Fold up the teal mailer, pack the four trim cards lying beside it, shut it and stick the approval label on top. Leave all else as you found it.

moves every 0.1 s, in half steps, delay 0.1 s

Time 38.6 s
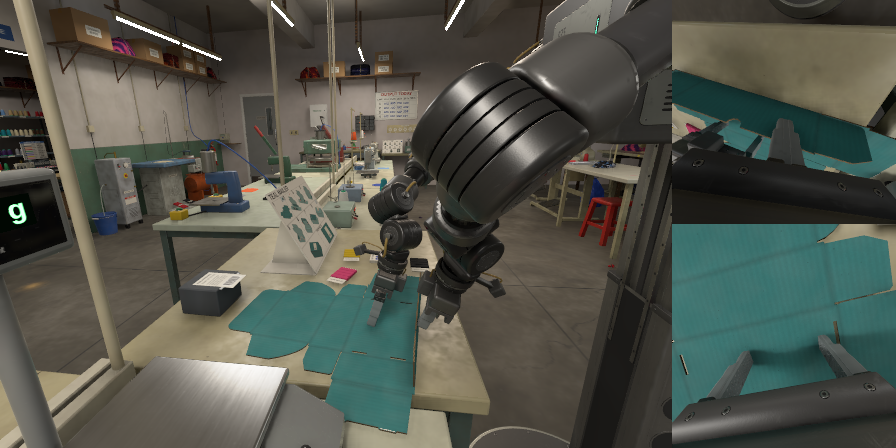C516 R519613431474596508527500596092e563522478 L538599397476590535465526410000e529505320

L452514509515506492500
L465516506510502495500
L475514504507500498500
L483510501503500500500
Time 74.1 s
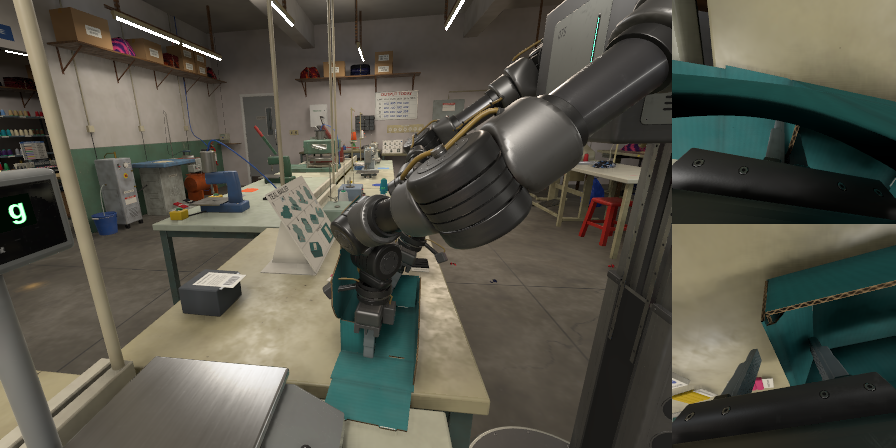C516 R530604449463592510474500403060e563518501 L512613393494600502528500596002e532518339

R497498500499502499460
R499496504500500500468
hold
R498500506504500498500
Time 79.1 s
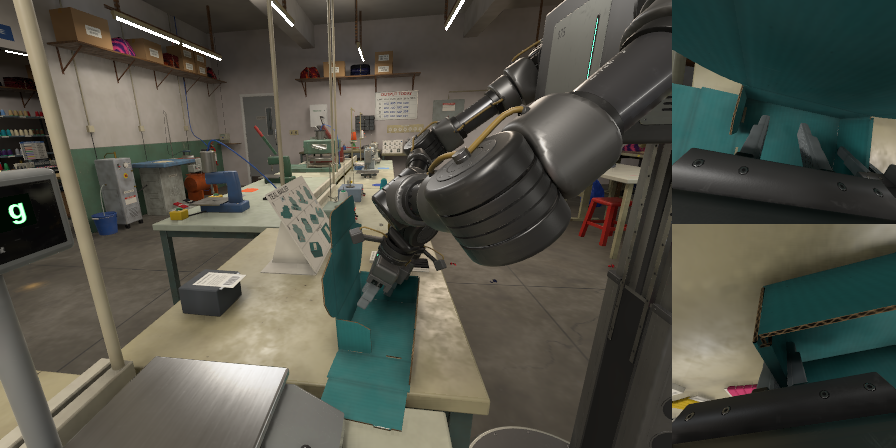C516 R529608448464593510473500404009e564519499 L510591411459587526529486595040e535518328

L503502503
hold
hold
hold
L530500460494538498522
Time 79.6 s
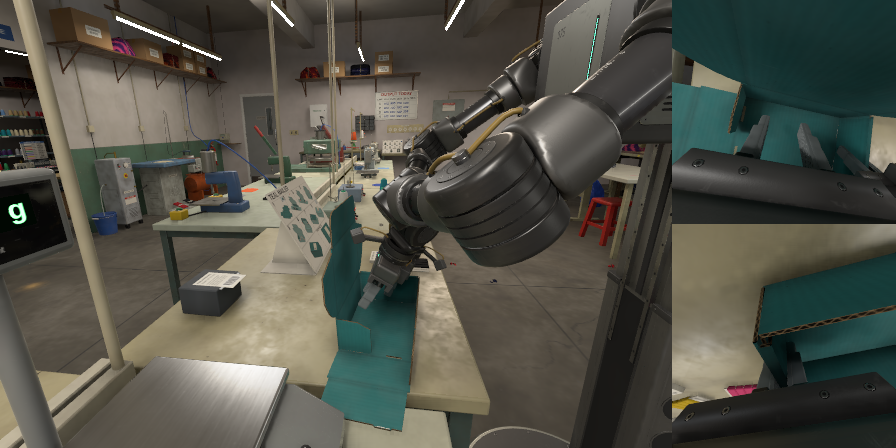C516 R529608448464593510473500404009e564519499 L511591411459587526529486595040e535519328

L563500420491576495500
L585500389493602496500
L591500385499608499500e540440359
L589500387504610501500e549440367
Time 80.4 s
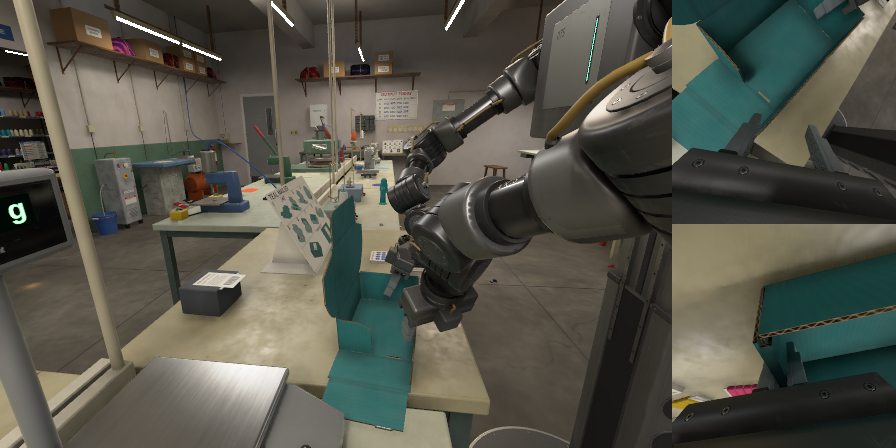C516 R529608448464593510474500404009e564519500 L540592376504586551599490509062e550501287

L541568502512538505500
L497556516504518504500
L462532504502512507500
L440514498502512510500
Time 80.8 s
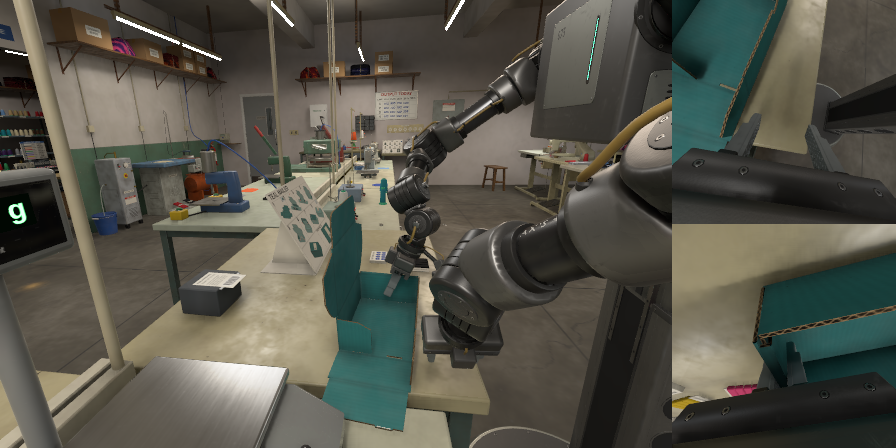C516 R529608448464593510474500404009e564519500 L545603375514583554598495483062e550507290

L442510505502512510500
L445506520502512507500
L450504536500508506500e466502542
L459500552502506504500
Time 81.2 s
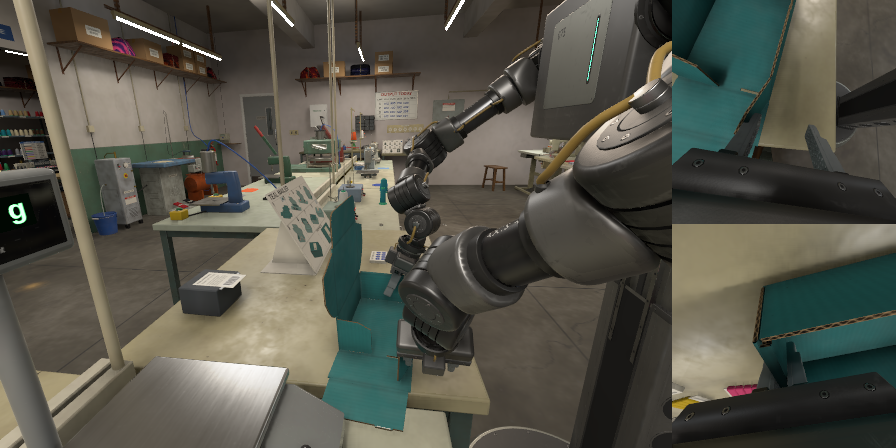C516 R529608448464593510474500404009e564519499 L535604376514582555597501474062e545507296

L471498563500502503500
L490496566499500501500
L502496564496498502500
L519498554495500503500
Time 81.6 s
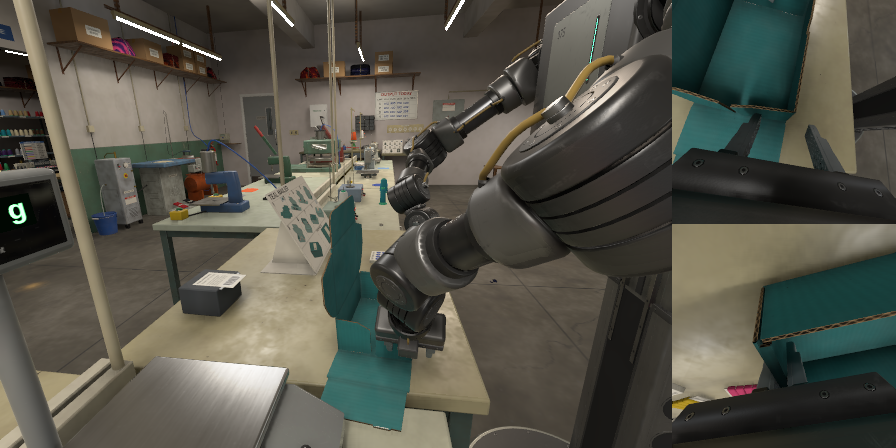C516 R529608448464593510473500404009e564519499 L530604386513583555596502473062e540509303

L524498545495500503500
L519498527
hold
L501500501
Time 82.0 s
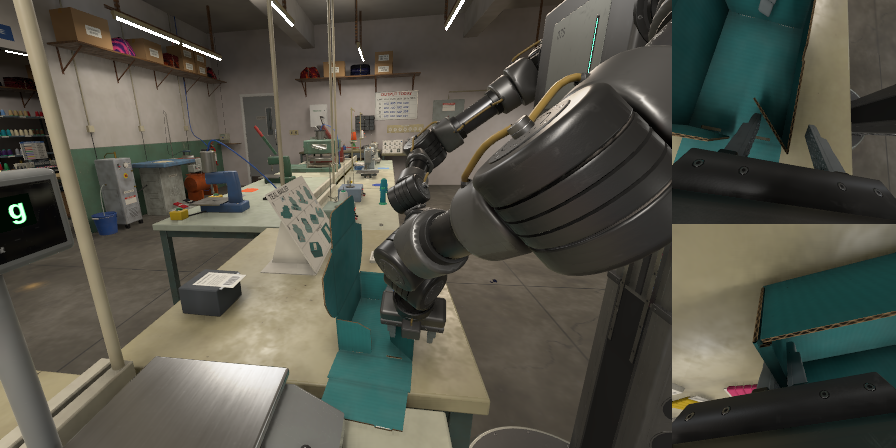C516 R529608448464593510474500404009e564519500 L534604395512585552596503473062e539511308

hold
hold
L503500505499500499460
L506500511500500497460
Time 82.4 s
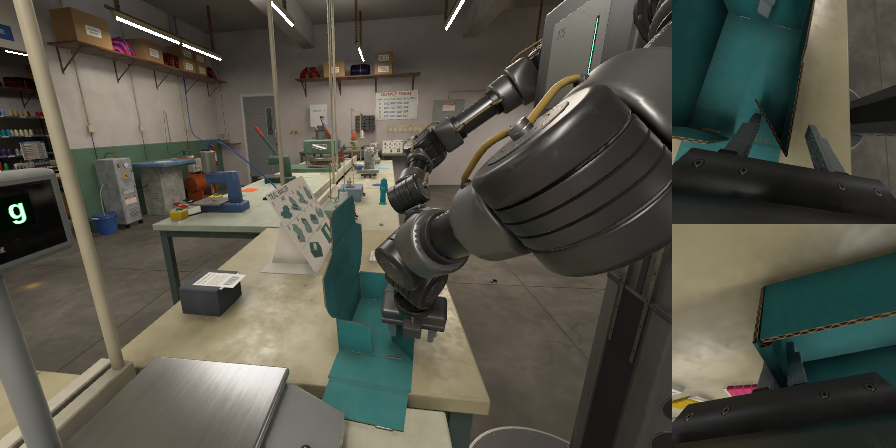C516 R529608448464593510474500403009e564519500 L534604395512585552596503473062e539511308

L509500514500500497460
L509500511
L506500508500500500460
L502500504500500500468
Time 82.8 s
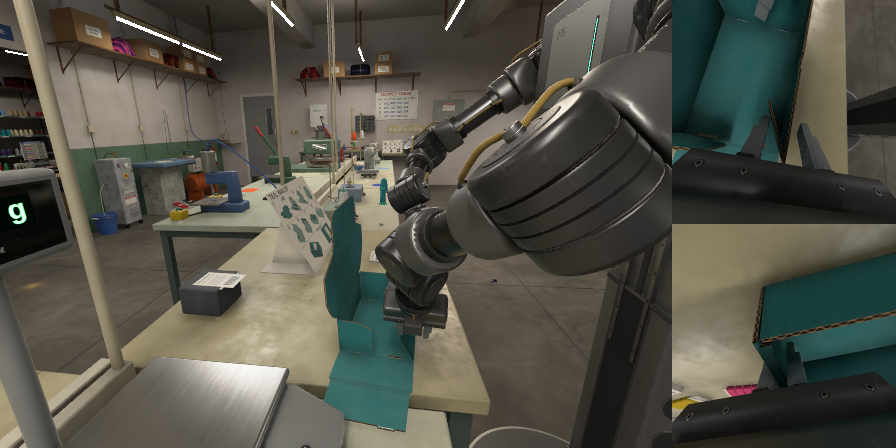C516 R529608448464593510474500403009e564519500 L535603397513585552596502473032e538512310

hold
hold
hold
L501502499500504500535
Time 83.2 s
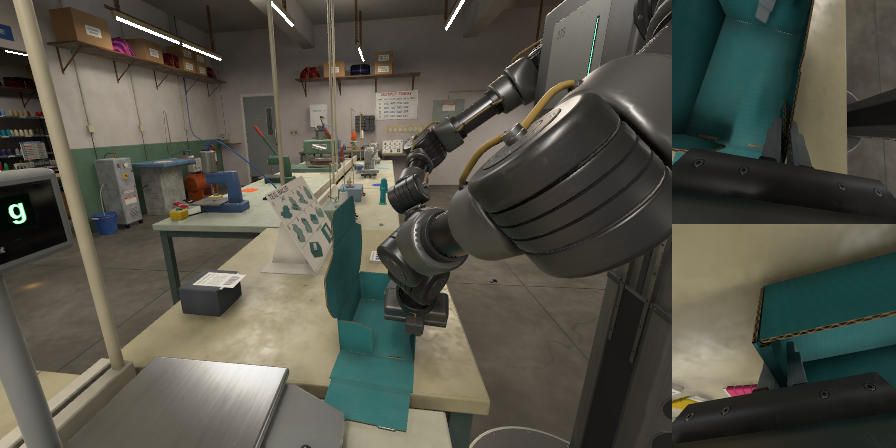C516 R529608448464593510474500403009e564519500 L535603398512585552597502474009e539512310

hold
hold
hold
hold
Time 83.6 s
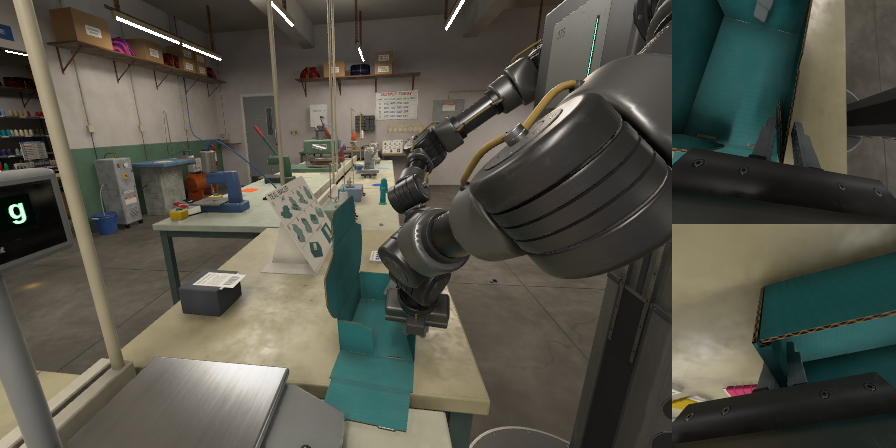C516 R529608448464593510474500403009e564519500 L536604397512585552596502474030e539512309

hold
hold
hold
L495472485
L486424456e495442448
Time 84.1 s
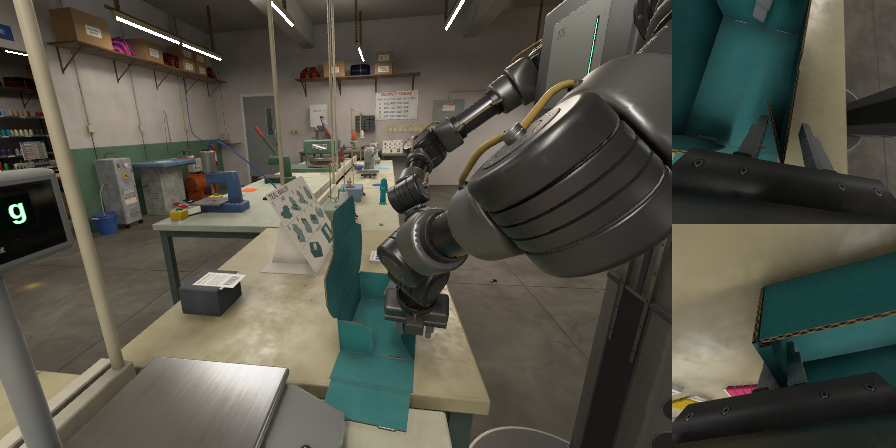C516 R529608448464593510474500403009e564519500 L536604398513585552596502473044e539512310

L484410446e496430438
L492442464
L499484489500500497500
hold
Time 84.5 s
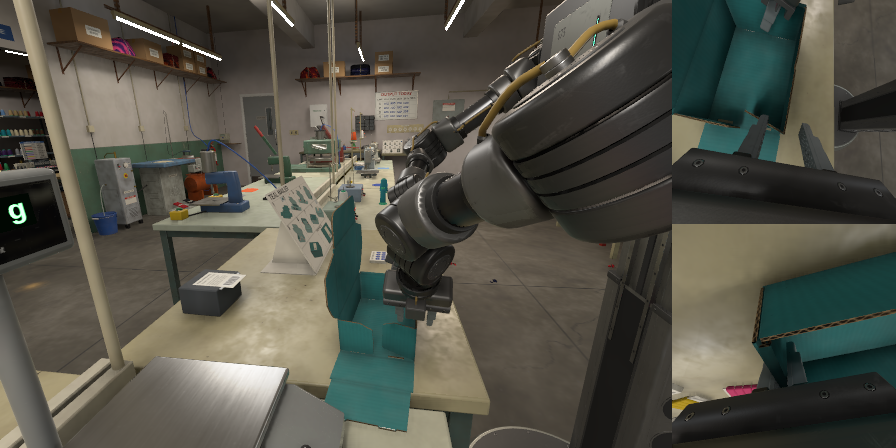C516 R529608448464593510474500403009e564519500 L534590389512585552596503473044e538502300

hold
hold
hold
hold
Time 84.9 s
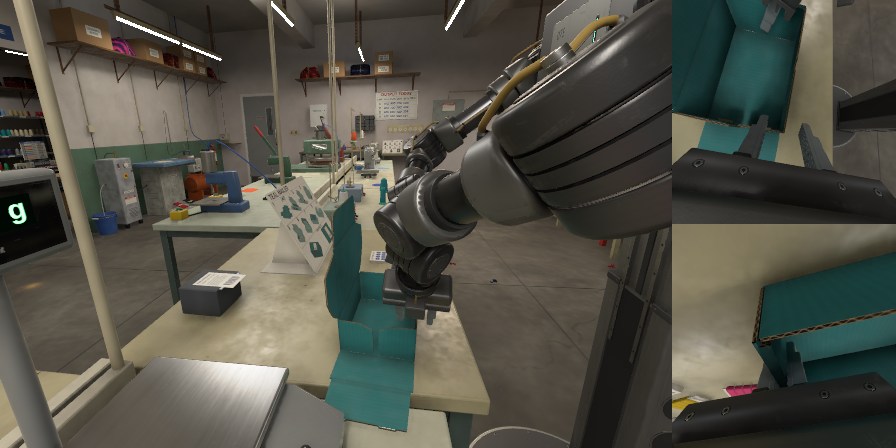C516 R529608448464593510474500403009e564519500 L534590390513585552596502473044e538502301

L497500500
hold
hold
hold
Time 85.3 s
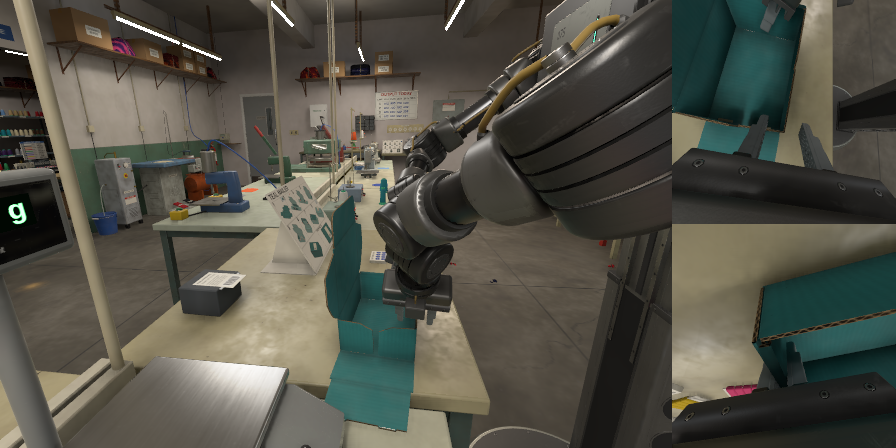C516 R529608448464593510474500403009e564519500 L534590390513585552596502473044e538502301

L479512479484468485540
L458524454469436472540
L442532438458412466540
L439538433454402467540
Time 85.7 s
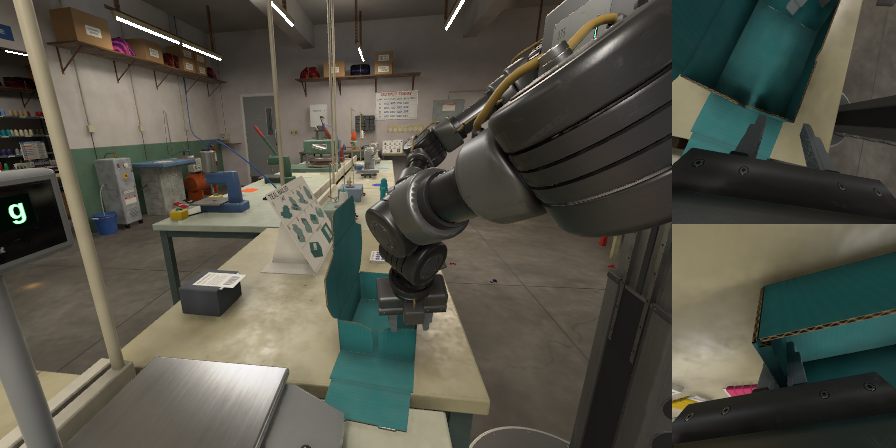C516 R529608448464593510474500403009e564519500 L527594382510591541599485508062e537502302

L439538433454398473534
L439538433456396477500e484506534
L444540437458398484500e485510538
L448544444463406491500e488518540
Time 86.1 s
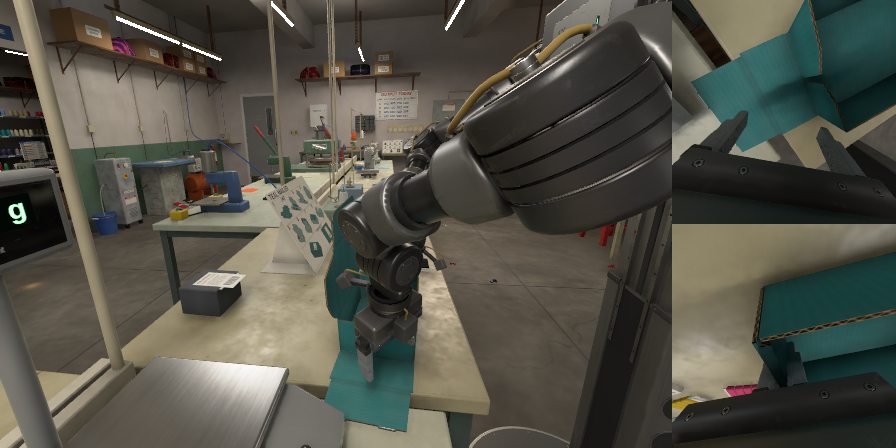C516 R529608448464593510474500403009e564519500 L517600371505598521572481566096e535503306

L463550457471426496500e494526537
L476550470480448498500
L486542485489472501500
L494530495
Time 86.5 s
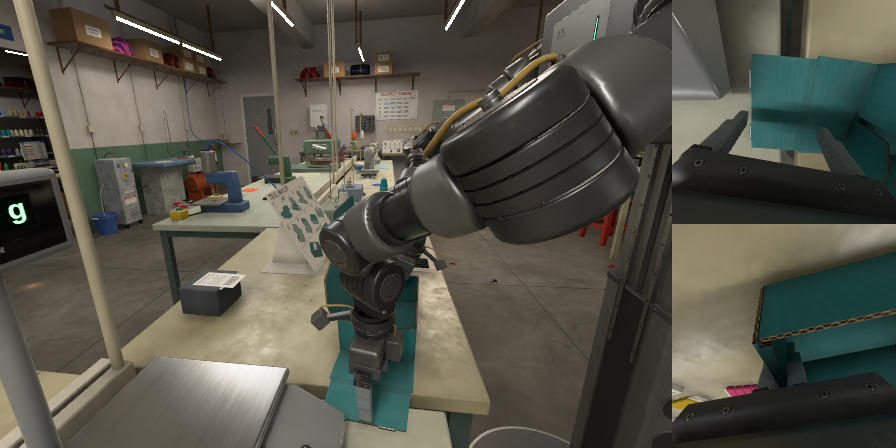C516 R529608448464593510474500403009e564519500 L511610363503600506534494594096e534507313

L499520499
L497514500
L497508500
hold
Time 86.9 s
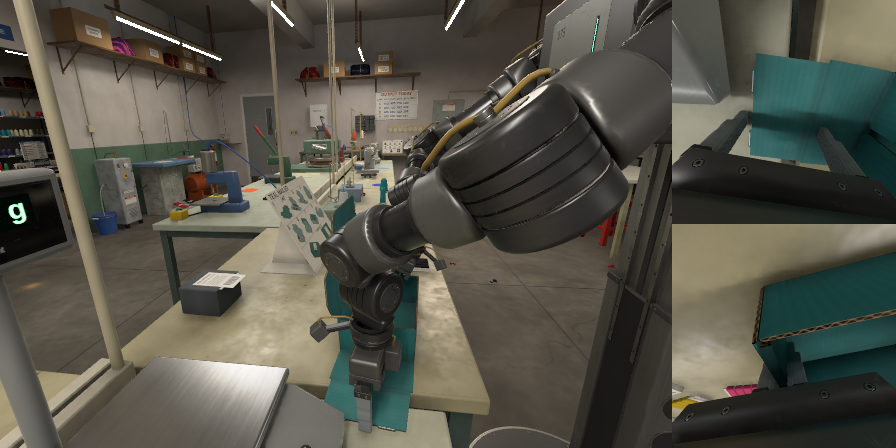C516 R529608448463593510474500403009e564519500 L510613363502600504532495595096e534510315

hold
L500502503
L502500510501502499500
L502500513
L502500513
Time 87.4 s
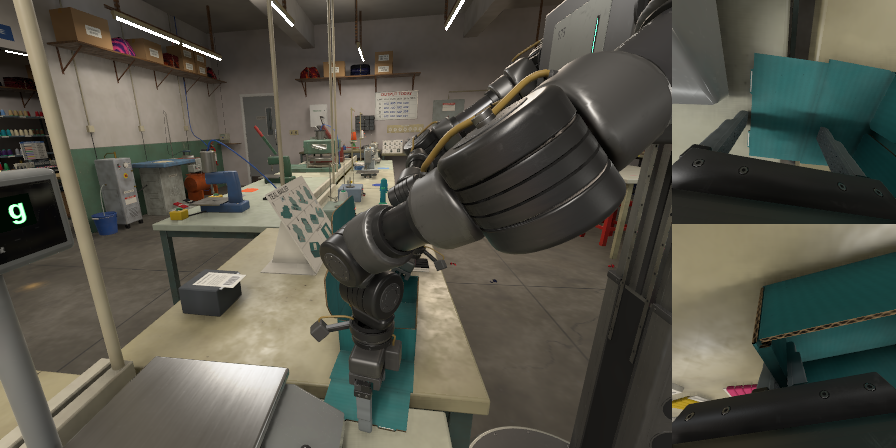C516 R529608448463593510474500403009e564519500 L511613364502600504533495594096e534510316

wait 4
L499500507
hold
hold
L500498506505500510500
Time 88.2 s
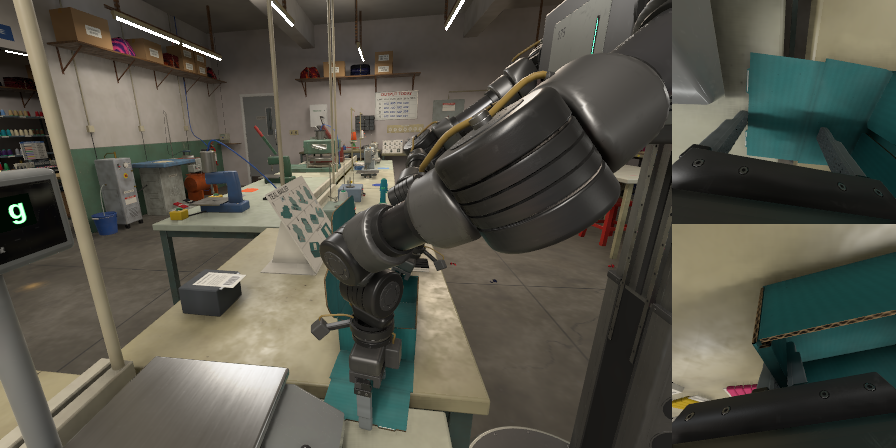C516 R529608448463593510474500403009e564519500 L511613364502600504533495594097e534510317

L502496507508500518500
R500508500 L503496505511500523500
L502496507511500523500
L500496506513498522500
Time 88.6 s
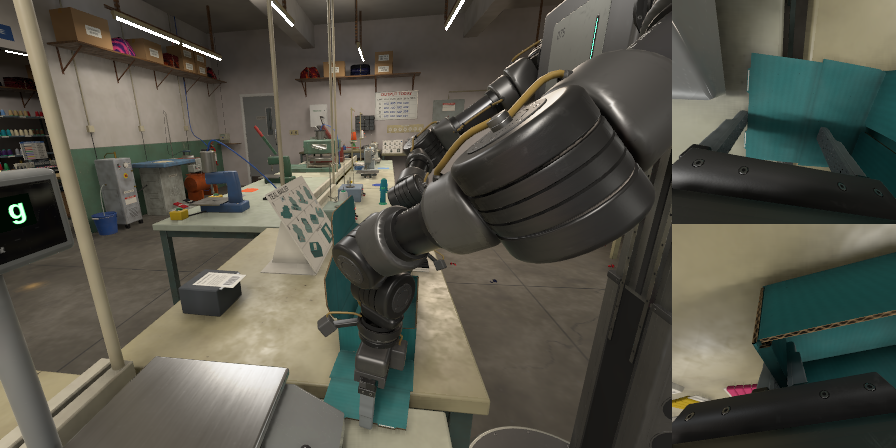C516 R529608448464593510474501403009e564519500 L511613364491599508533495594097e538511309

L500496506514498518500
L498492506520494510500
L498488506528490501500
L496484504534490495500
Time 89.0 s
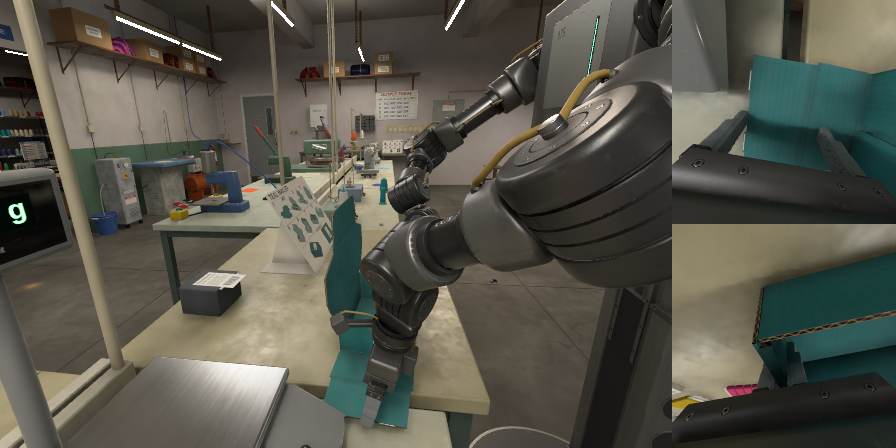C516 R529608448463593510474500403009e564519500 L511612364481597515532492595097e542511303

L497482503535494491500
L497482500536496489500
L497482500536498489500e521486468
L499484499536500489500
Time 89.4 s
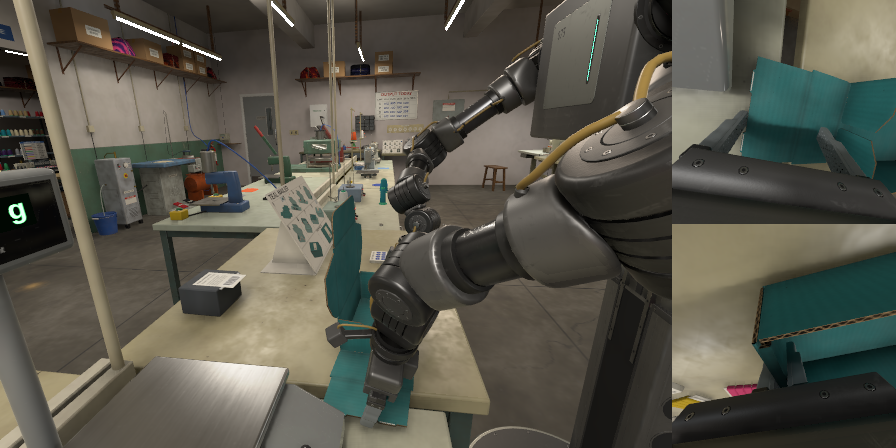C516 R529608448464593510474501403009e564519500 L510609364484592535526469592097e547510295

L499482499535500491500
L499484499531500492500
L499484499524500494500
L500490500514500496500
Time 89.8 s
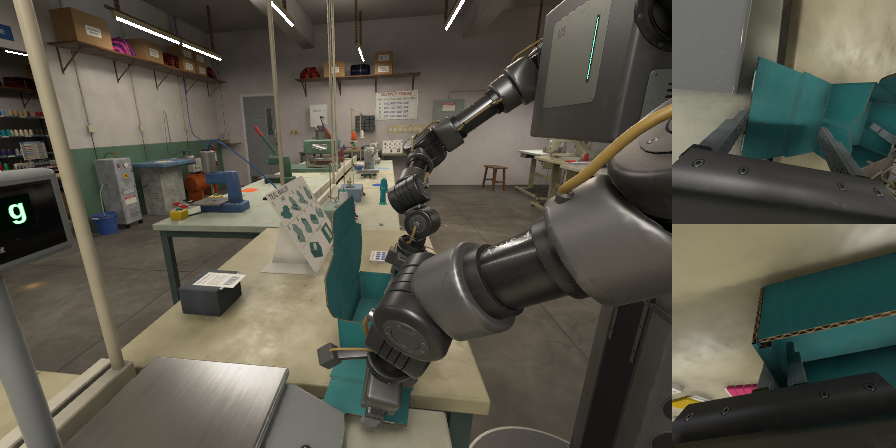C516 R529608448464593510474501403009e564519500 L510605363489583555523448582097e551508290

hold
hold
hold
L500488506513498501500
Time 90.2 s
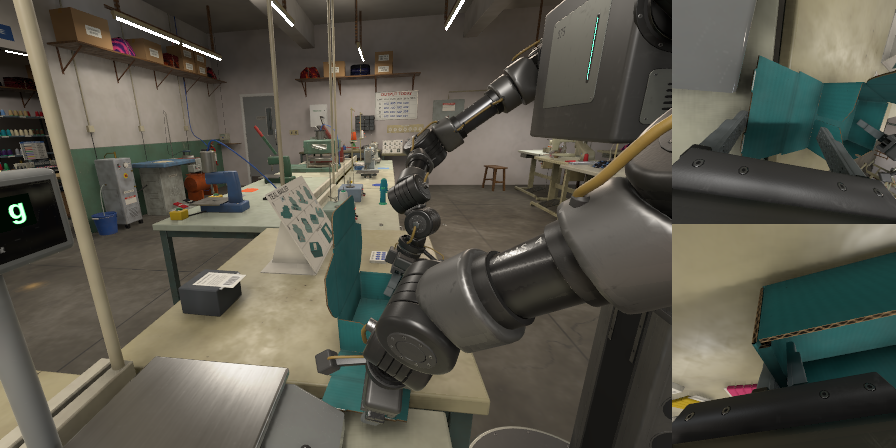C516 R529608448464593510474501403009e564519500 L510604363490579560522443579096e552508289

L498474511523494501500
L487462518523492504500
L476458524514494505500
L485448529506500508500
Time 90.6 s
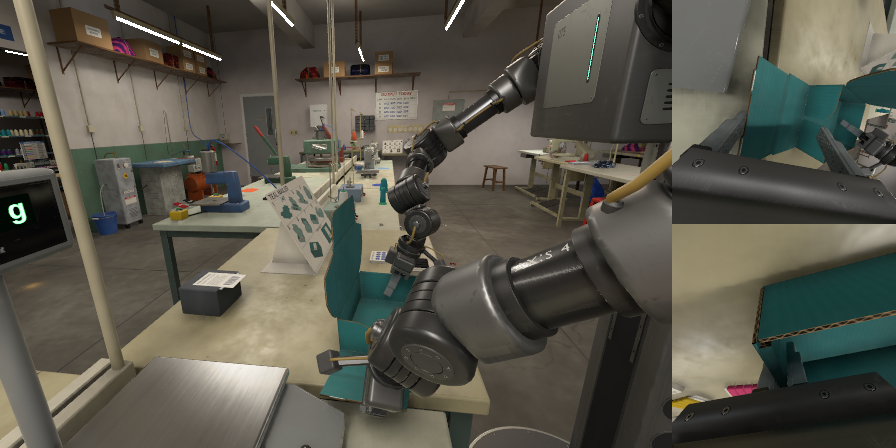C516 R529609448464593510474501404009e564519500 L508598366485571569520434572096e555508286

L508438534499510513500
L534434543492524525500
L549442554487536536500e492472488
L561460564477548550500
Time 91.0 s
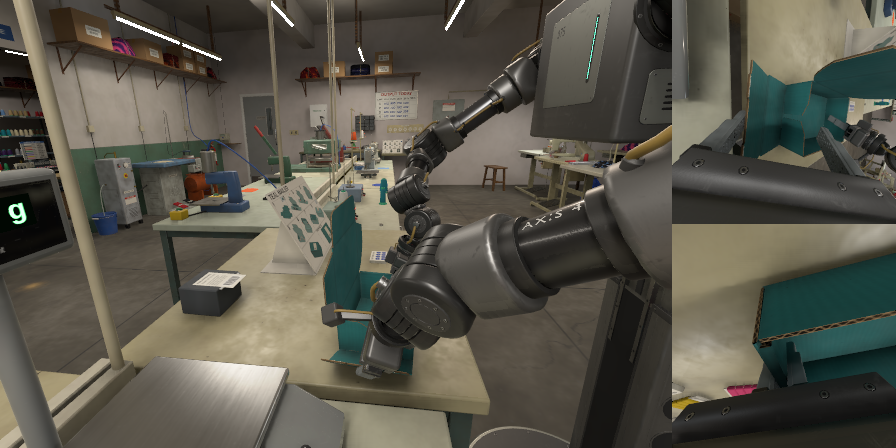C516 R529609448464593510474500403009e564519500 L511587372484571568535439572096e555504284

L562476566471558560500
L563496564467566567500
L560514556465570573500
L548534545464572577500
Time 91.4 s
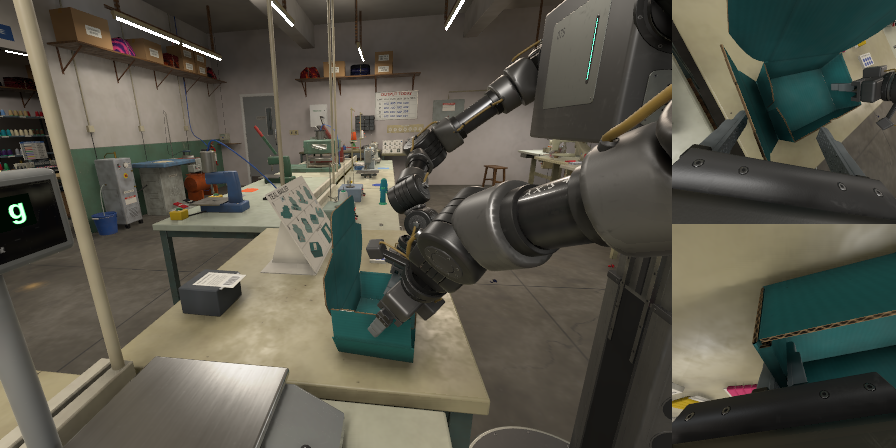C516 R529609448464593510474500403009e564519500 L523584385479577560579477557096e552503286

L534546531461570580500
L511554515459564579500e514552529
L490554505459556573500e514550529
L476540503470538549500e509534524
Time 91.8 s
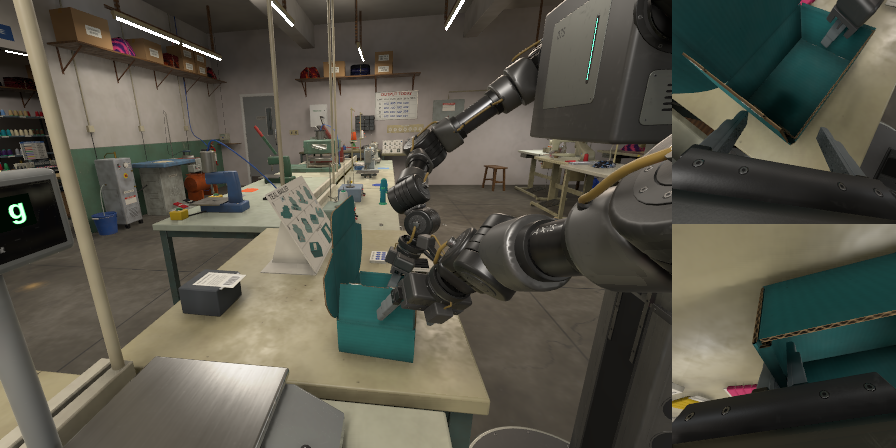C516 R529609448464593510474500403009e564519500 L528592390463577552593534515096e553513292

L476522506e501518517
L482506505e495504509
Le496500504
L497502503
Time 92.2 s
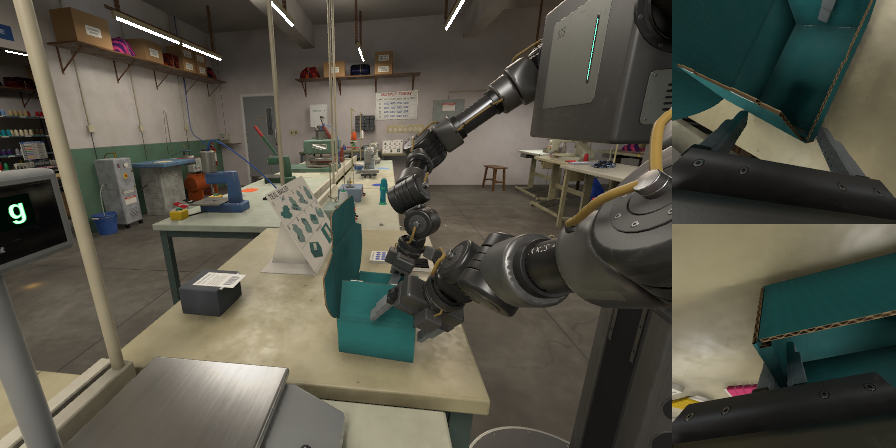C516 R529609448464593510474500403009e564519500 L525596391458576549587548500096e554517295

hold
hold
L498502514494506495500
L499500526485510490500
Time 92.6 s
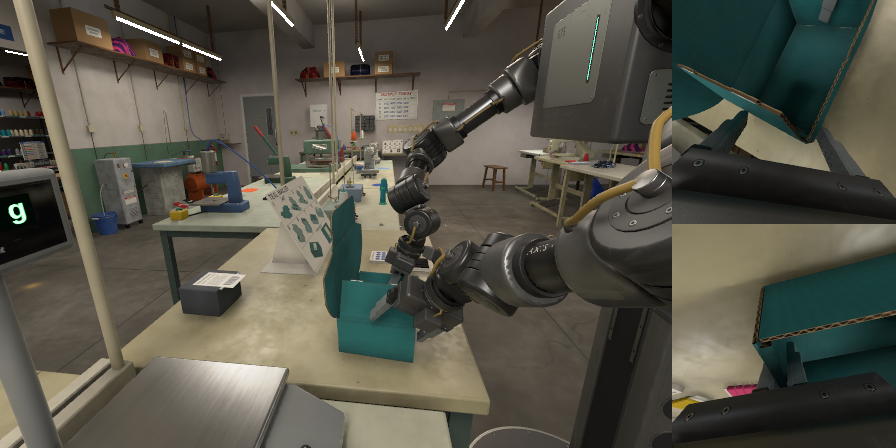C516 R529609448464593510474500403009e564519500 L525596391458576549588548500096e554517295

L499500537481510486500
L504502541479510484500
L502504540482512481500
L502510531483512477500
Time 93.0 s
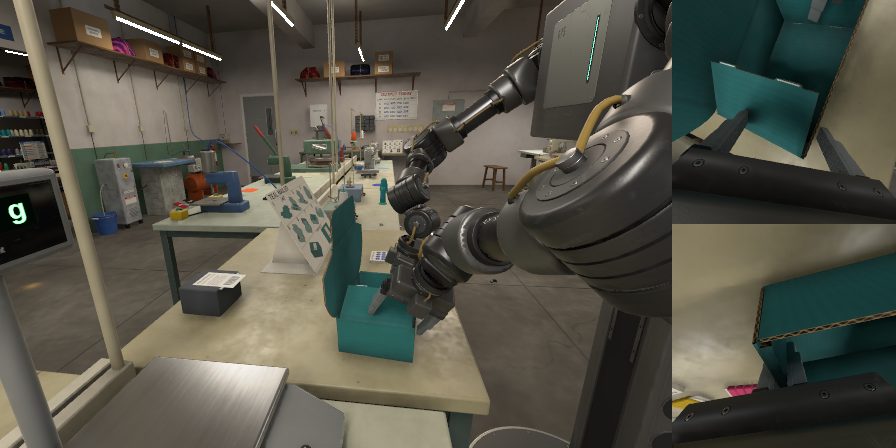C516 R529609448464593510474500404009e564519499 L525596398469585542591539488096e543515306

L500520521485512478500
L502530510485516484500
L504538493483532495500
L504542474478550507500e481488521
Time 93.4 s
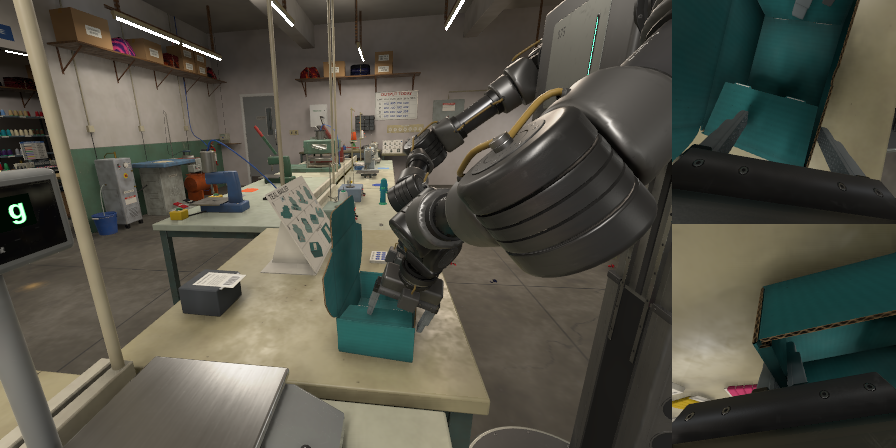C516 R529609448464593510473500404009e564519500 L526599400481591537593529477096e538514314

L497540458471572520500
L484536449465588530500
L469526451458600538500
L458512460456604544500e465466536
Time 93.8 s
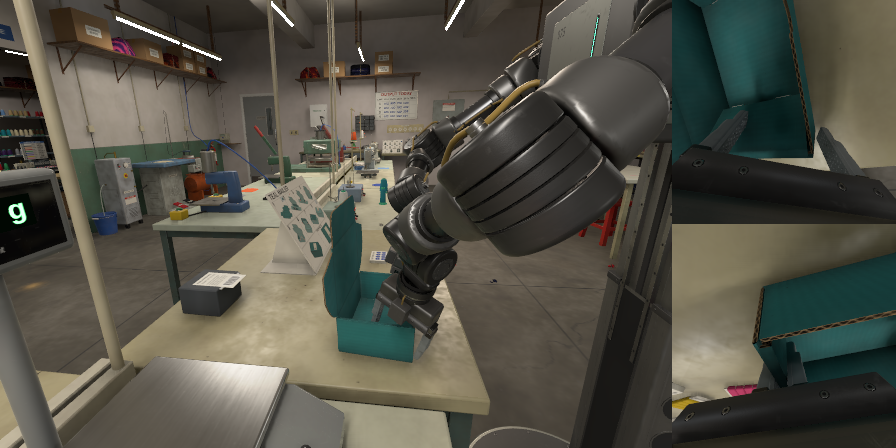C516 R529609448464593510474500404009e564519500 L525606393482595527564532431097e534511317

L452498476454602542500
L451490489456594538500
L457484500458584532500
L468484503463568526500
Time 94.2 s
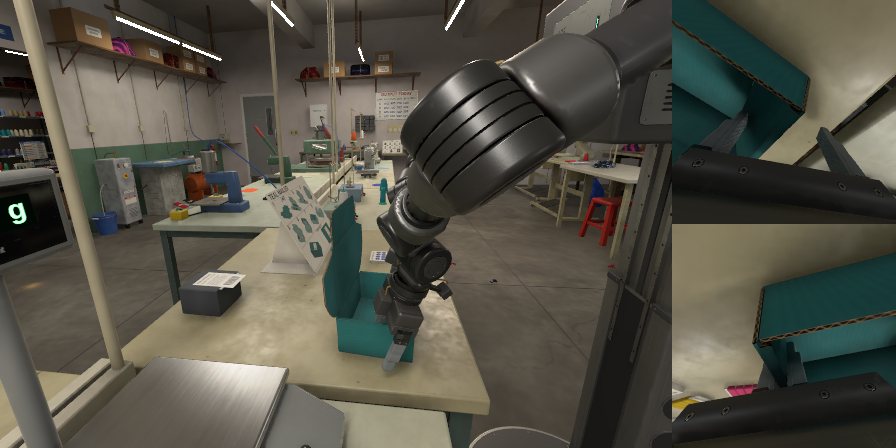C516 R529609448464593510474500404009e564519499 L515604389469594514491512401096e526503326

L480488504475542516500
L492496501489516506500
hold
hold
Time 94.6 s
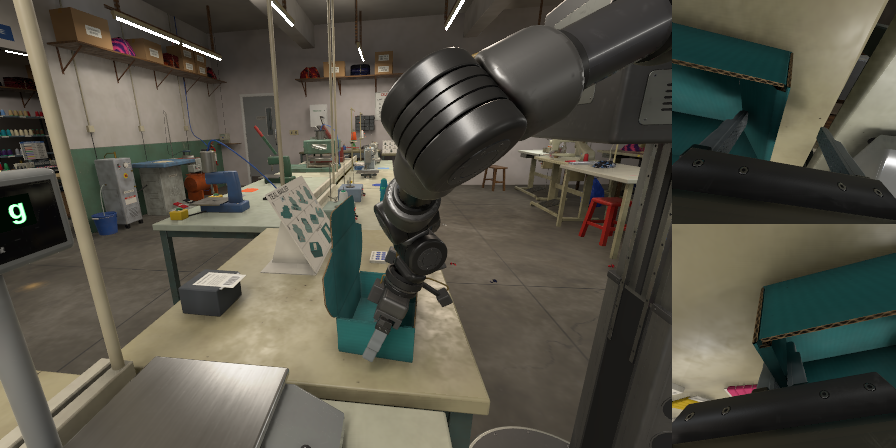C516 R529609448464593510474500404009e564519499 L513603390464593510472500404096e524501331

hold
hold
L499506507500500500460
L501510514500500500460
L504512520500500500460
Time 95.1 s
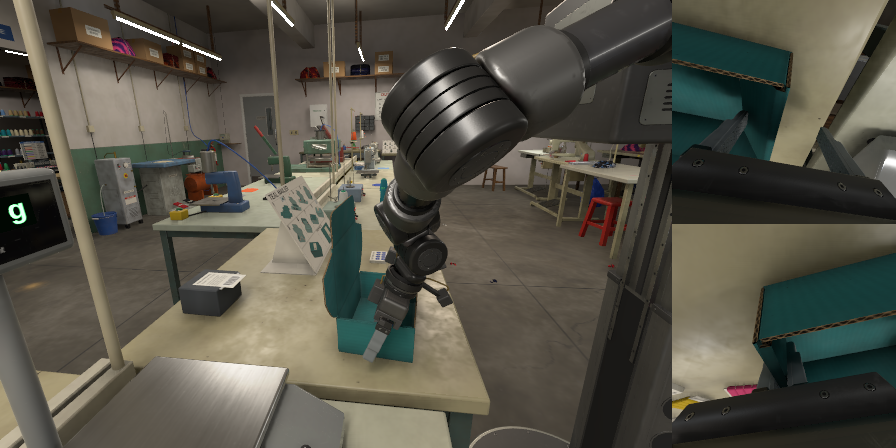C516 R529609448464593510474500404009e564519500 L513603390464593511472500404089e524501332

L503512518500500500460
L501508511500502500460
L497502503499500501460
L499496499497500500461
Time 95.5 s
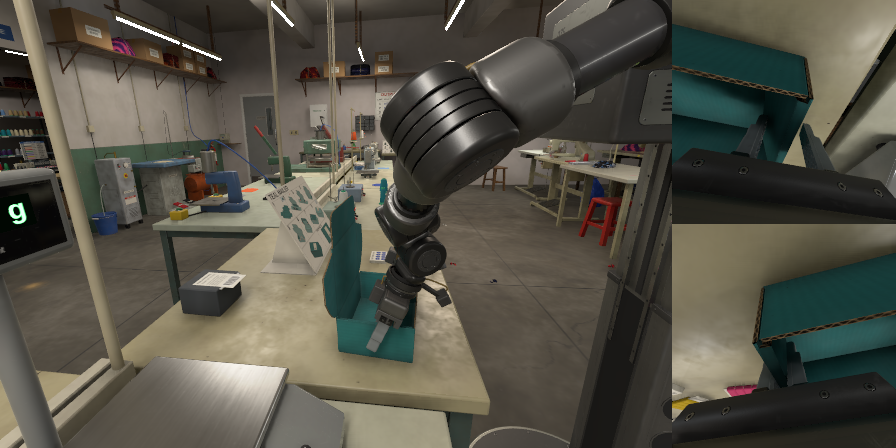C516 R529609448464593510474500404009e564519499 L514605393465593511471501404032e524503334

L498494496
L498496496
L499498499e495492506
hold
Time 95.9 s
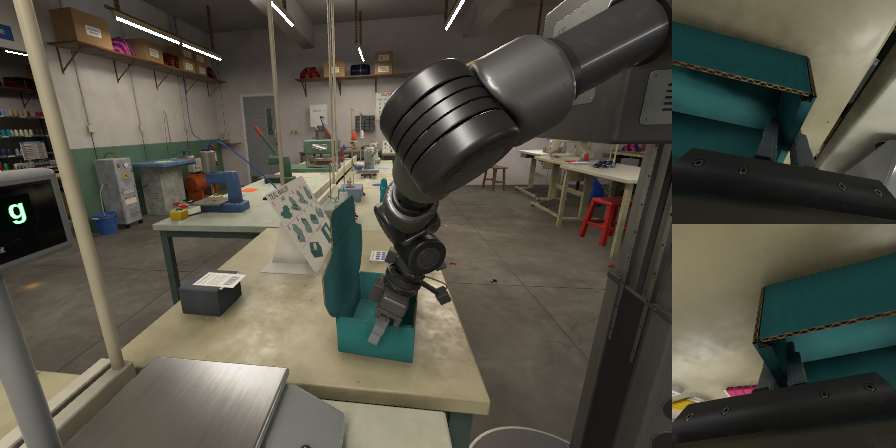C516 R529609448464593510474500404009e564519499 L514604393465593511473501404010e524502334

L499498504499502501500
hold
hold
L499504504501502501505
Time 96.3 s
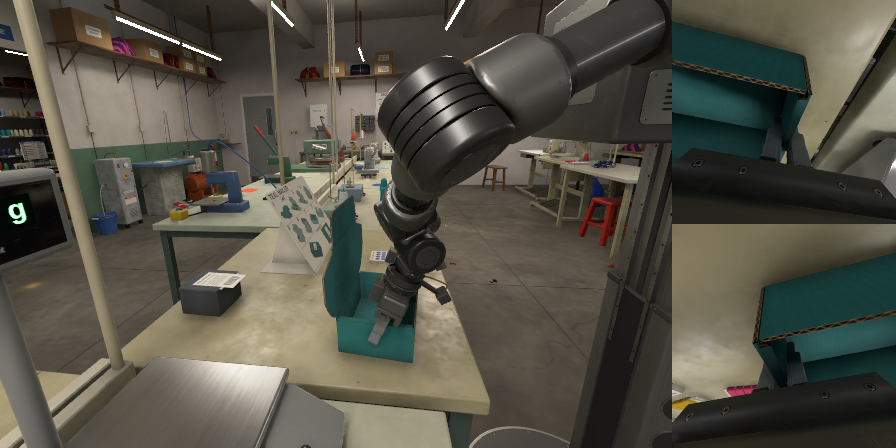C516 R529609448464593510474500404009e564519499 L514604393465593510473499404009e524502335

L499508504
hold
hold
L502508504
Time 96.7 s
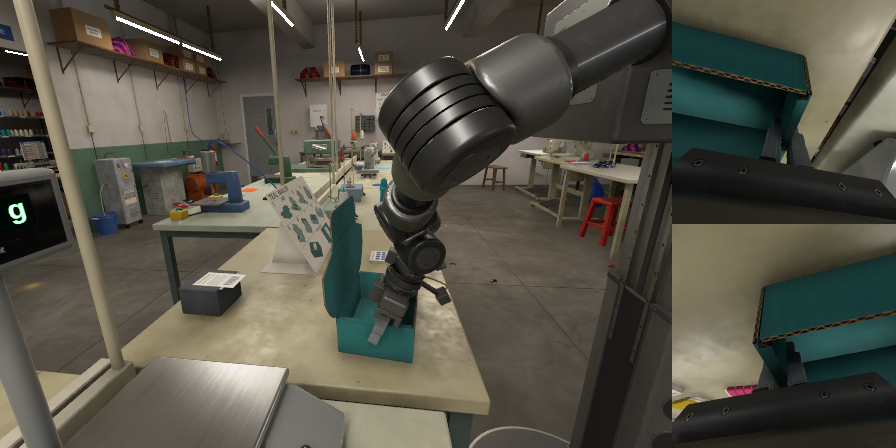C516 R529609448464593510473500404009e564519499 L514604393464593510472499404009e524502335

hold
hold
L502514504
L502520504
L502526504
